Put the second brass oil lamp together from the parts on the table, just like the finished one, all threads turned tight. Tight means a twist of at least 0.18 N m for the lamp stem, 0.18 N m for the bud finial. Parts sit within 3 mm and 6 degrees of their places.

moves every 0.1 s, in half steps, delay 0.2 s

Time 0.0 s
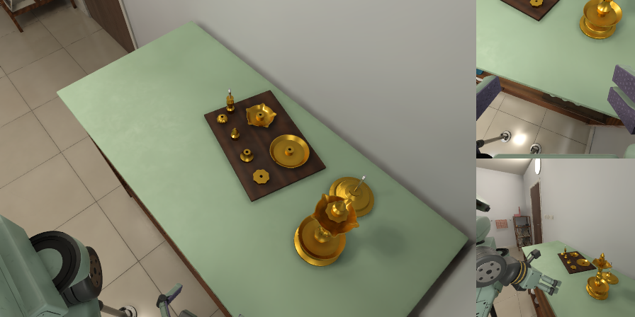C558 R484669272535568565587502451120e436710206

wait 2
R500498504500496500500
R498492511502492501500
R497488517504488500500
R495482523504484500500e530494509
R493476531506478501500e542492512
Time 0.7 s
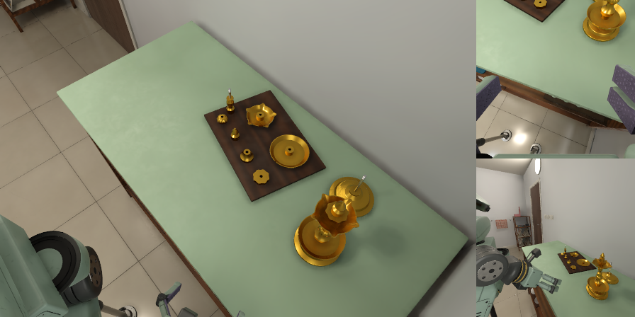C558 R484668274532567567589503455120e437709206

R491470537509472501500e549490516
R489468540511468502500e553490521
R484460544511464502500e561486526
R478456547513460501500e567484532
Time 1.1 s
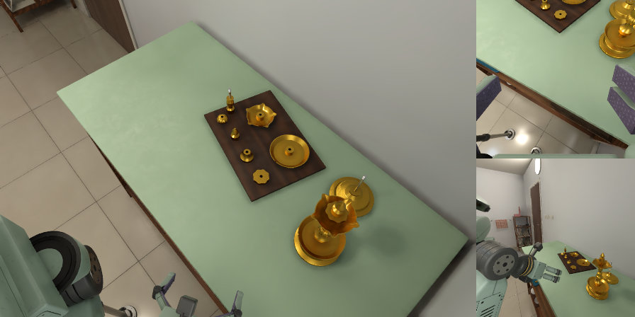C558 R482663280520564575595505471120e444707208

R474448550515454502500e573482538
R470444548517450503500e574480544
R465438544517446503500e578478553
R460434541521442504500e580480564
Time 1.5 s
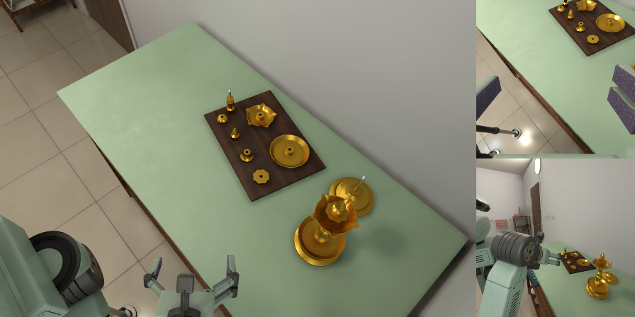C558 R478653290495557582600508501120e458704215

R457428535521440504500e579480570
R454424528523438505500e582476584
R454422521525434506500e578474591
R456420510525430509500e573476599
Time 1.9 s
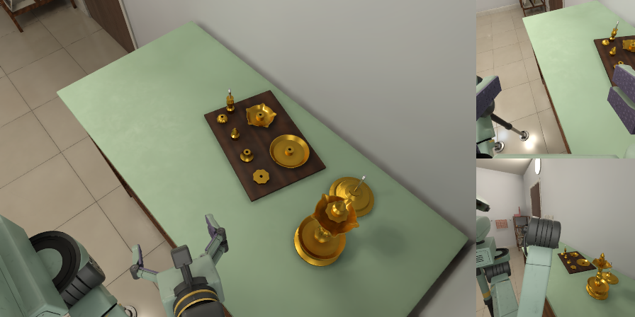C558 R469639297460545580591507542120e474699227

R461418502527428510500e566478607
R468418492529428511500e560472615
R475422484528428512500e549478615
R484422476528426515500e542476625
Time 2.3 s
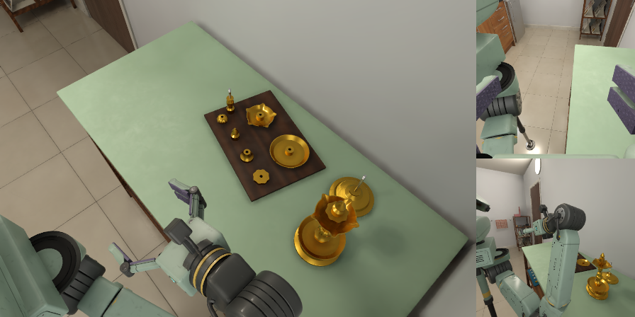C558 R461622299423529557560499580120e489693247

R498426473528424515500
R512432470529426518500
R523438470526428519500
R536442473525426520500e504474630
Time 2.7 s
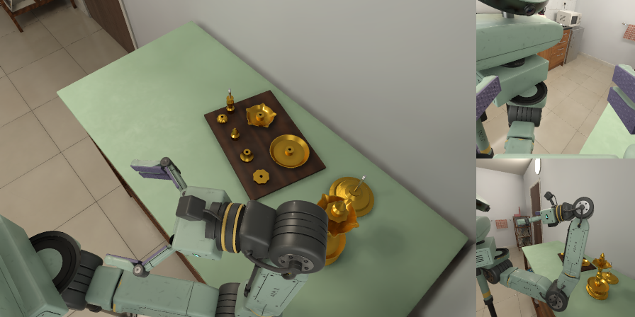C558 R459607294402514515513485598120e498687272

R548448480525428520500e494476631
R558456487524430522500e487480624
R565462493521434523500e480476612
R569468503518436523500
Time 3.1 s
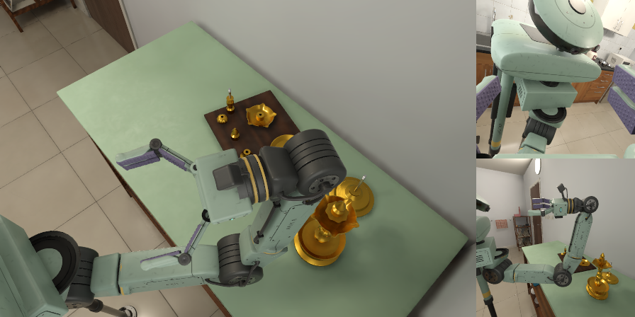C558 R467595289406502467468465588120e499681297

R570474513517440522500
R568480519515444521500
R567486525513448520500
R563490532512452519500
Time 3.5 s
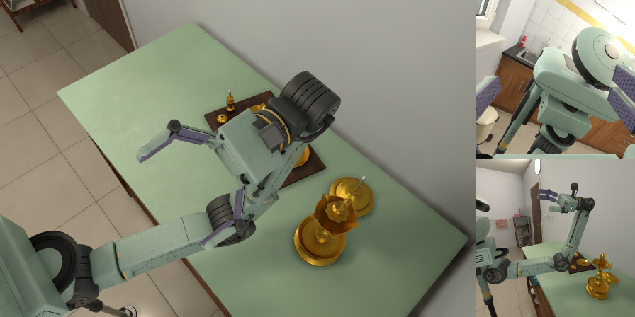C558 R481589290429496430442448562120e494676318

R556492535510456518500
R549494535507462516500
R541498533506468513500
R534500528505474510500
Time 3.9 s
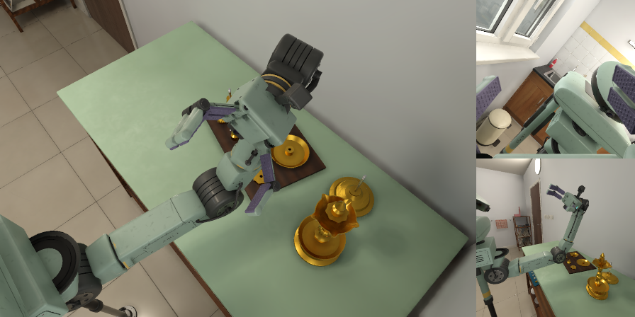C558 R493587297456495410433435536120e487672333

R526500526504480509500
R519500519501486506500
R510500511501492503500
hold
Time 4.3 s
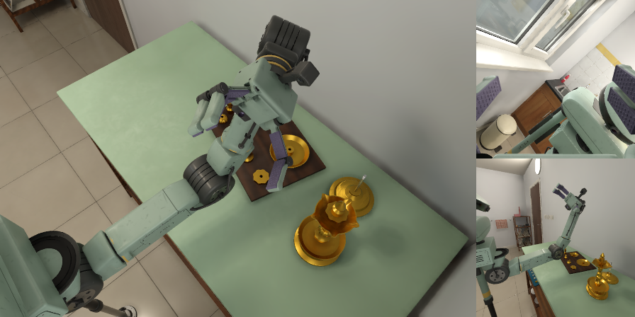C558 R499587302471495404433430524120e481670340

R502500501502498501500
hold
hold
hold
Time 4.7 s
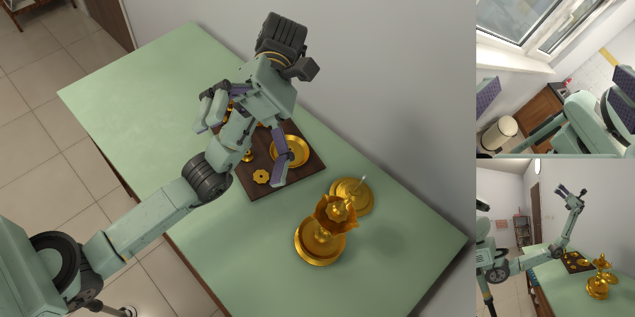C558 R501587303475496403433428521120e480670342

B508498500
B521493500
B537488500
B548484500
B553483500
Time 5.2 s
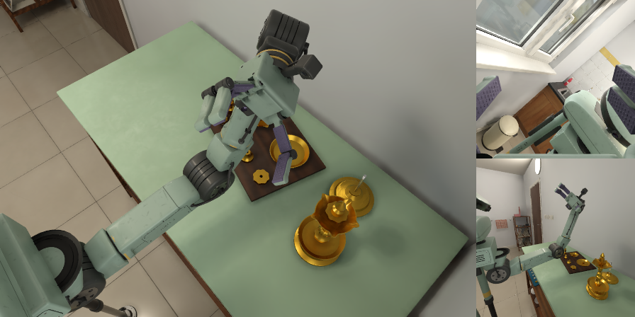C558 R502586304475496403433429520120e483670343

B550483500
B541486500
B526491500
hold
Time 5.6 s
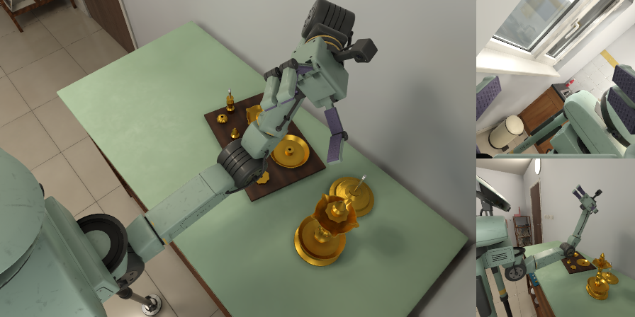C558 R524587313475496403433428521120e503670352

hold
hold
hold
hold
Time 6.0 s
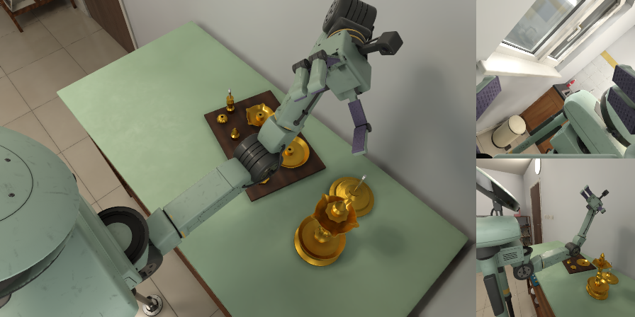C558 R530587316474496403433428521120e510670354

hold
hold
hold
R504502498502496501500
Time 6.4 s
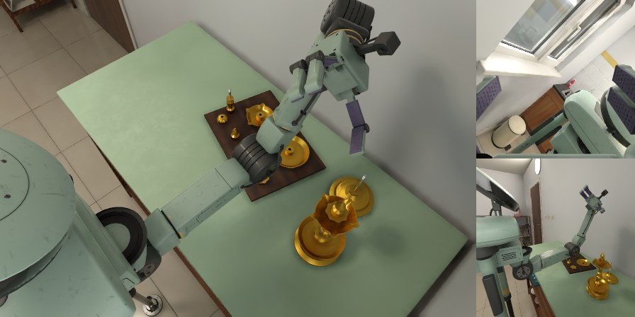C558 R530587316475496403433428521120e509670354

R506506494508490503500
R510510487513482506500
R517518484519472507500
R527526484525464509500
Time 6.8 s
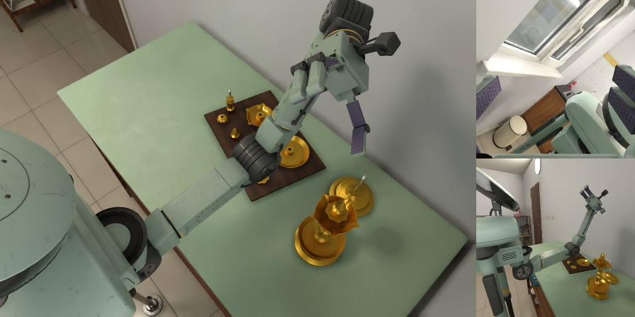C558 R531588315478498403433427517120e509670355

R537536485529456511500e454490547
R547550492532446513500e441490557
R556564504536438513500e433490559
R563578523539434513500e426488558
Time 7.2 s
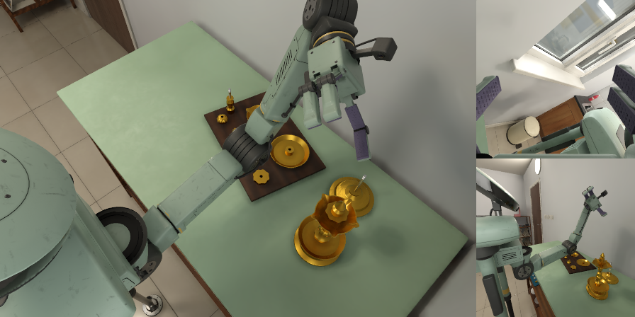C558 R536593312501514401438423488120e502668362

R566590541539430513500e416488559
R569604564542424512500e405488559
R564612587543422510500e398486554
R553618608544424509500e392484548
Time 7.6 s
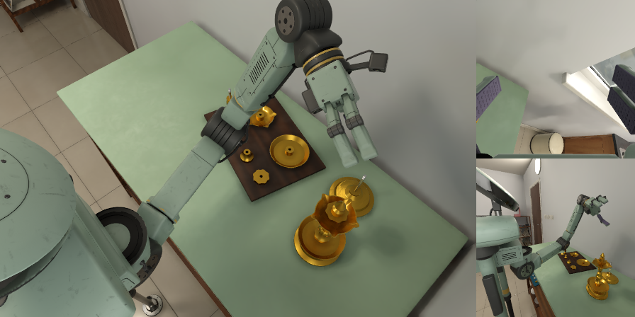C558 R549608315541540418460427444120e488666374

R533620624544428509500e386488542
R516622637542432508500e385488534
R498622643543436506500e383486526
R480616638541444506500e385488518
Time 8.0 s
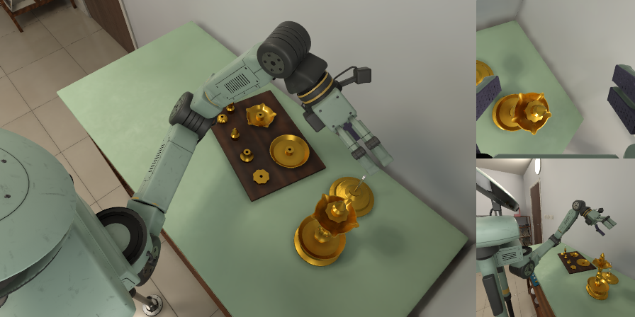C558 R560632336569563464503448415120e466663384

R464610633539450505500e388488510
R451604625535458505500e393488502
R443594606529466506500e403490496
R439586591526472507500e414490491
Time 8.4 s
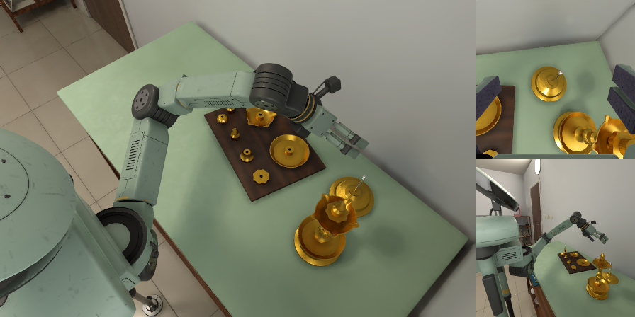C558 R557656364571569513541474413120e443661388

R441572572522478507500e426492490
R445564558518482504500e437492487
R454550544514486504500e448494489
R462538531510490504500e461496490
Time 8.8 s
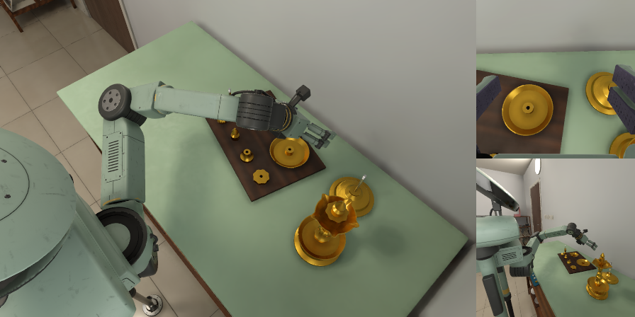C558 R545674383563566540559492420120e424660387

R475524517505494503500e478498493
R488514509
hold
hold
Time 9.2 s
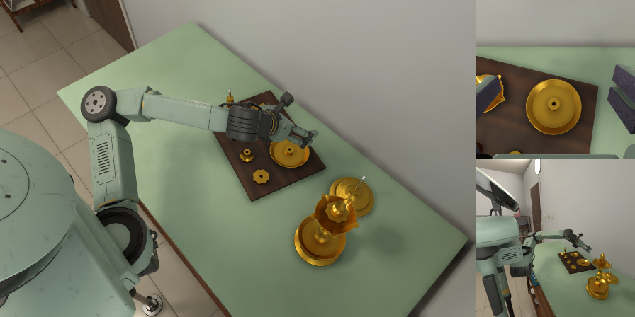C558 R537681390559564549565499424120e416660385

hold
R500494500502506501460
R500496500502514501460
R501528498500518500460
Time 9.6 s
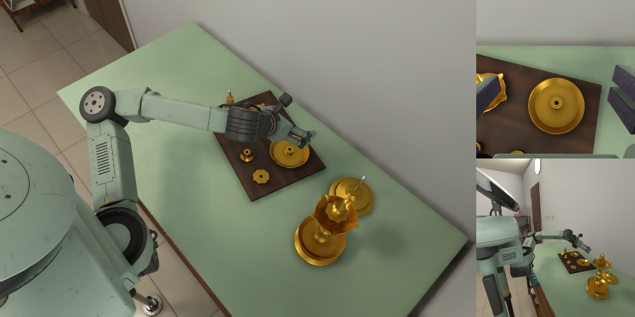C558 R536683391558564550565500424120e415660385

R501566498500518500460
R503586499500516500460
R500584500500512500460
R500566500500506500460
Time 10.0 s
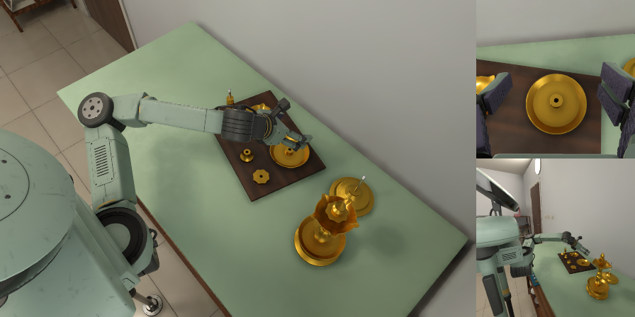C558 R537690390563564543556501417096e412666385

R501550498500502500460
R501526498
hold
hold
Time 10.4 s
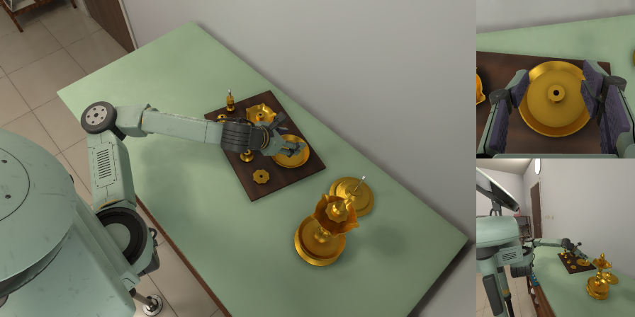C558 R537703390565564541553501415059e409675385

hold
R500518500498502499500
R498534499
R498542499e494520499
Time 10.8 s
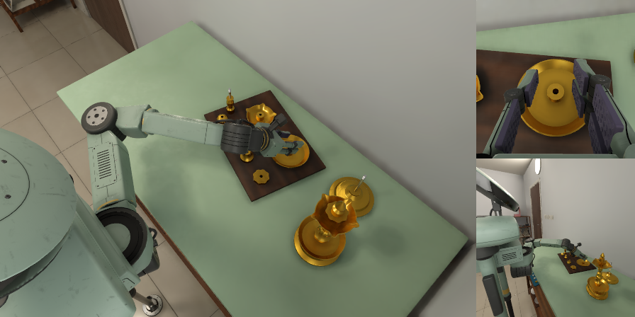C558 R537704390565564541552501415042e409676385

R500536500
R500528500
R500520500
hold
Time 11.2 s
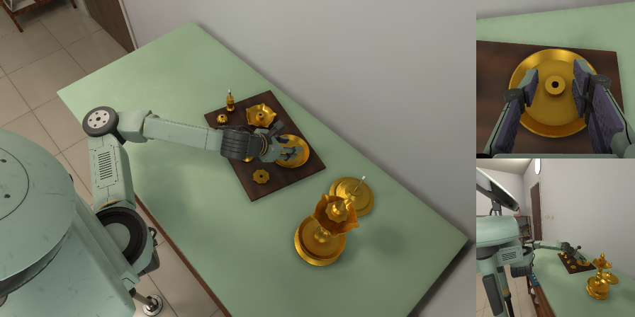C558 R537712390566564540552500414042e408680385

hold
hold
R499500502500500500460
R499500502500500500460
R500500500500500500460
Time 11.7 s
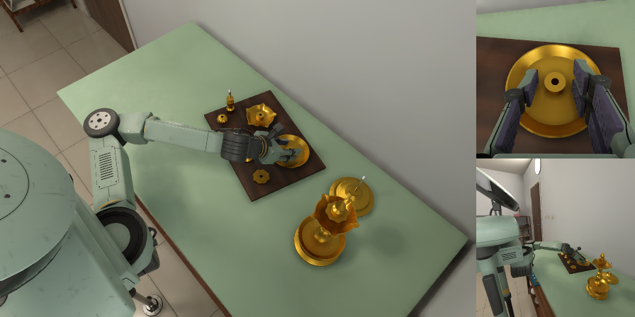C558 R537713390566564540552500414042e408682385

hold
hold
hold
hold
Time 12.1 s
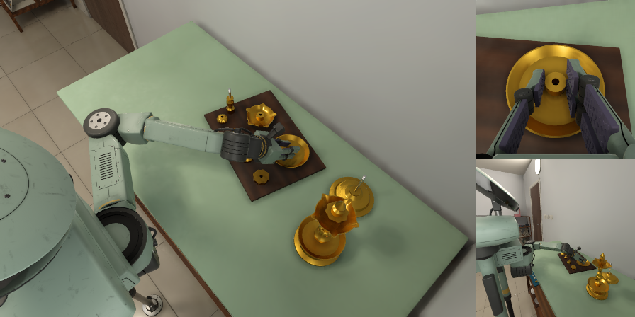C558 R537713390566564540552500414026e408682385

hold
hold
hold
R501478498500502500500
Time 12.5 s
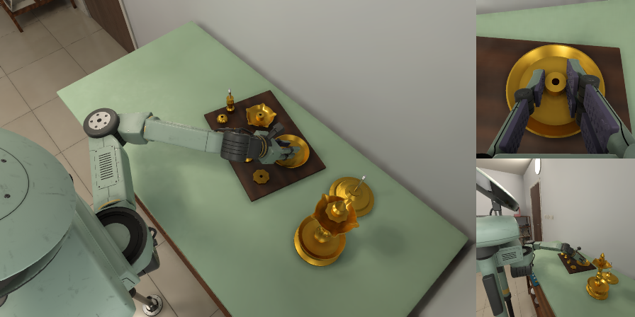C558 R537713390566564540552500414026e408682385

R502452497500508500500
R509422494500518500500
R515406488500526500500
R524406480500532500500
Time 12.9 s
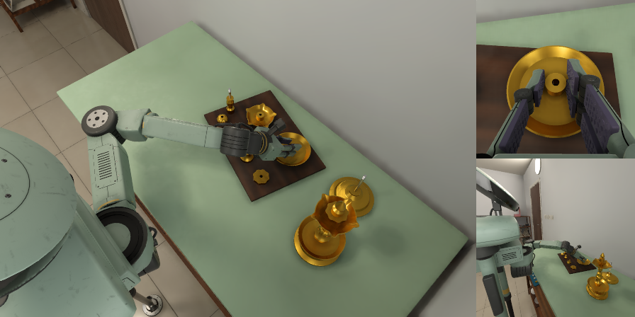C558 R537707390567565537549500413027e408679385

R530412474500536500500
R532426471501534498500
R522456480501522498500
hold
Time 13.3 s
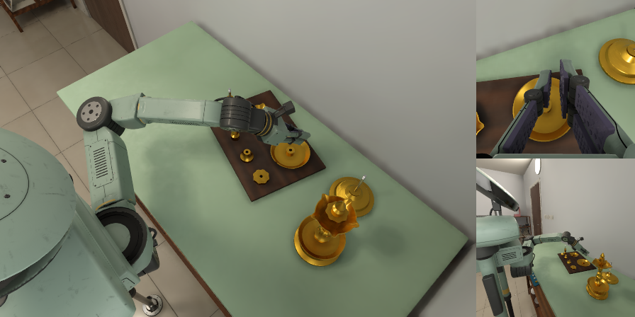C558 R542688385573565521527500404006e409670384

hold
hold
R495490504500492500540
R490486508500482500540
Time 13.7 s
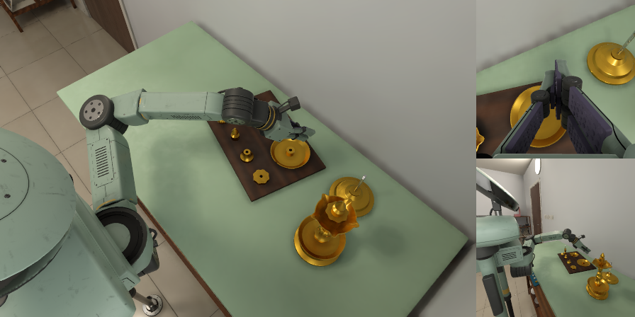C558 R544684384575564516521500402000e412668385

R482506514500472500540
R475538522500466500540
R474570524500466500500
R477588521500470500500
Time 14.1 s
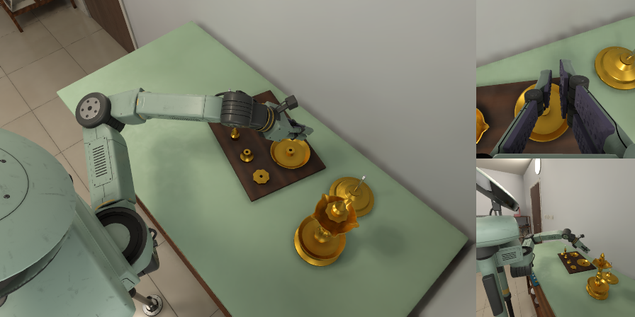C558 R541685386572564527535500406014e411665384

R485582512500480500500
R491562506500488500500
R496534502
hold
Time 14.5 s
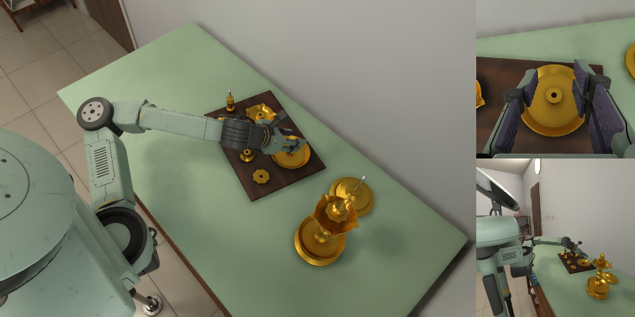C558 R538701389566564539551500414042e409670384

hold
hold
R500516500
R500534500
R500542500
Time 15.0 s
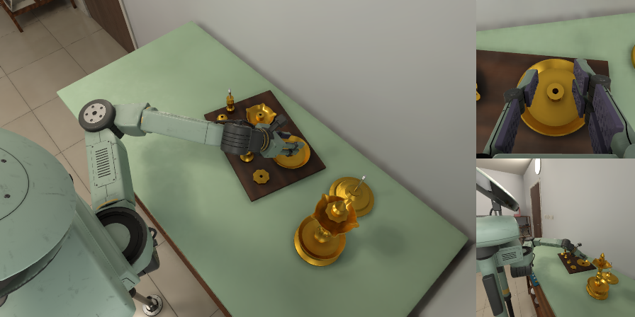C558 R537704390565564540552500415042e409673385

R500536500
R498528499
R498518499
R499510502
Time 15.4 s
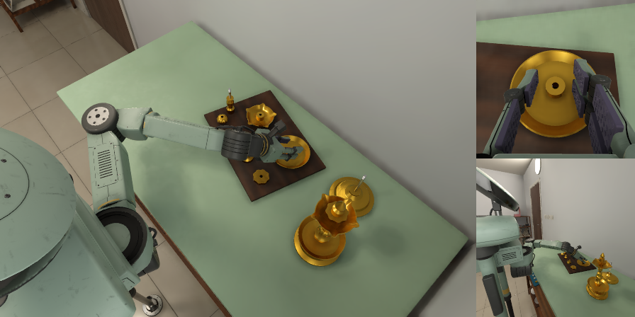C558 R537710390566564540552500415042e409677385

hold
hold
hold
R500500500500500500460
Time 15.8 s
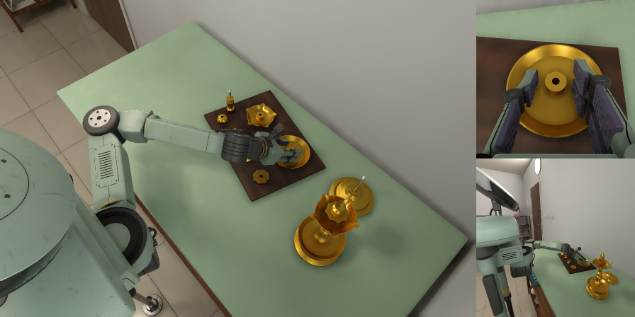C558 R537713390565564540552500415042e409679385

R500500500500500500460
R500500500500500500460
hold
hold
hold
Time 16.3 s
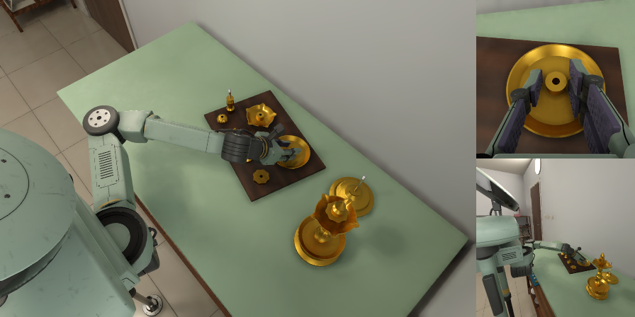C558 R537713390565564540552500415028e409679385

hold
hold
hold
hold
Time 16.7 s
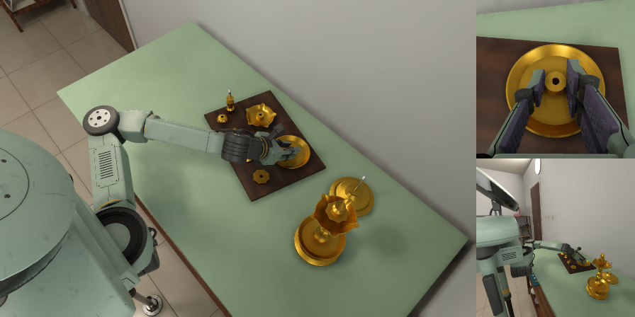C558 R537713390565564540552500415026e409679385

hold
hold
R500502500
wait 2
R501478498500504500500e497474498
R502452497499508502500e492460497
R509420494500518500500e492452495
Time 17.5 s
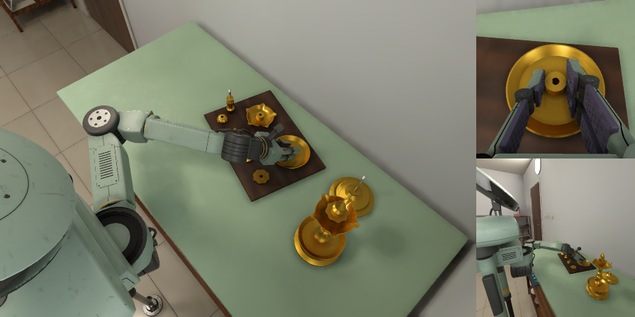C558 R537713390566564540552500415025e409679385

R513404487500526500500e490452494
R523402479501532498500e500456496
R529406473501536498500
R535420470501538498500
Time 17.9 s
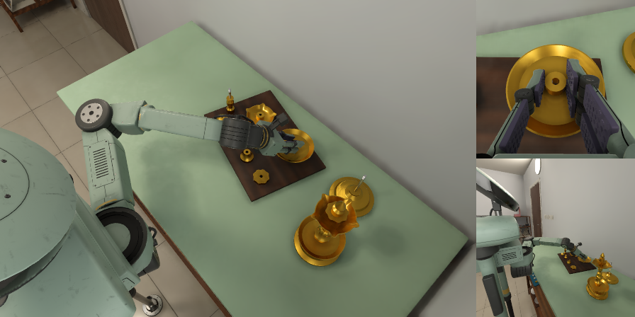C558 R539700388569565532542500409025e408670384

R536430468501536498500
R536446466499536497500
R534458467501536498500
R531472472501536498500
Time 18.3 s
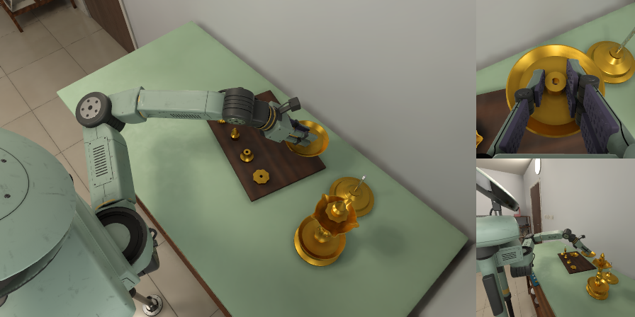C558 R545683382575565513517500401025e412665385

R529484476500532500500
R522496480498524499500
R517504484501516498500
R507506493501508498500
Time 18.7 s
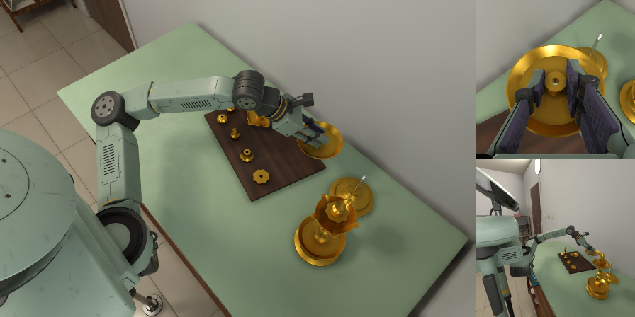C558 R551677377576565496495500400025e420667387

hold
hold
hold
R516498486
